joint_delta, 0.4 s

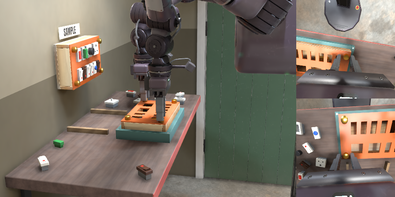R joints 102 28 -110 105 -74 6 163, 448 -95 75, 0 0 -100, -5 100 0, 30. L joints 124 22 -132 129 -50 9 -167, 344 100 77, 0 0 -100, -9 100 0, 30. Torso joints 750. Base. Camera 98 1119 432, 26 -92 -28, -96 -26 -3

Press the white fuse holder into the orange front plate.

R574570460586513529337524 L526583513533451519697524 B500500500
